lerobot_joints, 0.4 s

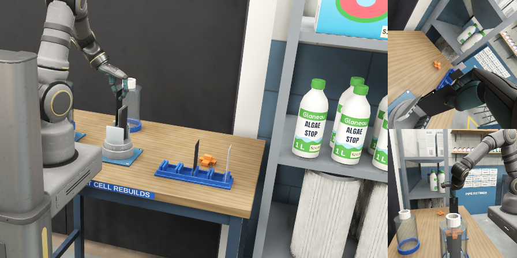R joints 17 14 32 115 -50 76 128, 416 -46 217, -2 -9 -100, 0 -100 9, 0, tips 12 34 104, 18 45 105, 3 45 105. Torso joints 583. Base. Camera -861 -577 657, 91 19 -37, 24 -97 8
{"j1.pos": 17.4, "j2.pos": 13.6, "j3.pos": 32.4, "j4.pos": 115.2, "j5.pos": -49.6, "j6.pos": 75.7, "j7.pos": 127.6, "grip.pos": 0, "thumb_x.pos": 12.4, "thumb_y.pos": 34.0, "thumb_z.pos": 104.1, "index_x.pos": 17.8, "index_y.pos": 44.6, "index_z.pos": 105.3, "middle_x.pos": 3.3, "middle_y.pos": 45.0, "middle_z.pos": 105.2, "t1.pos": 583.3, "forward.pos": 0.0, "left.pos": 0.0, "turn_left.pos": 0.0}

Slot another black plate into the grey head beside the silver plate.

{"j1.pos": 17.1, "j2.pos": 14.8, "j3.pos": 32.1, "j4.pos": 115.9, "j5.pos": -50.5, "j6.pos": 74.9, "j7.pos": 129.1, "grip.pos": 0, "thumb_x.pos": 13.2, "thumb_y.pos": 41.0, "thumb_z.pos": 102.0, "index_x.pos": 17.4, "index_y.pos": 40.0, "index_z.pos": 103.7, "middle_x.pos": 3.6, "middle_y.pos": 42.8, "middle_z.pos": 103.9, "t1.pos": 583.3, "forward.pos": -0.1, "left.pos": 0.0, "turn_left.pos": 0.0}
